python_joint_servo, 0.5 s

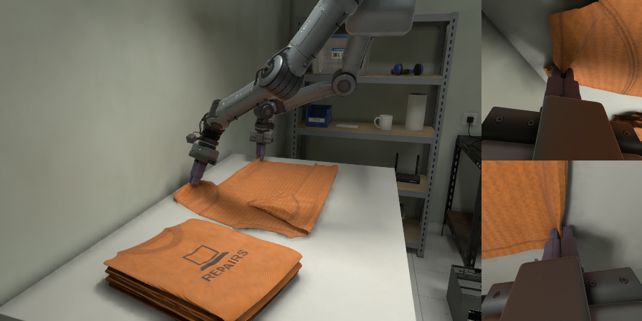R joints 7 14 -8 70 -41 -67 -45, 444 -270 26, 6 0 -100, 100 0 6, 6. L joints 31 13 -53 55 -20 -69 -55, 543 190 50, 24 34 -91, -87 49 -5, 5. Torso joints 640. Base. Camera -10 1310 459, 31 -91 -26, -94 -33 1
right.servo_j([0.129, 0.246, -0.135, 1.220, -0.712, -1.171, -0.779])
right.gripper.move(0.006)
left.servo_j([0.537, 0.225, -0.924, 0.961, -0.355, -1.204, -0.953])
left.gripper.move(0.005)
torso.move(0.640)
base.move(0.000, 0.000, 0.000)

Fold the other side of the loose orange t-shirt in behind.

right.servo_j([0.056, 0.270, -0.133, 1.351, -0.709, -1.163, -0.751])
right.gripper.move(0.002)
left.servo_j([0.444, 0.303, -0.839, 1.215, -0.379, -1.325, -0.874])
left.gripper.move(0.007)
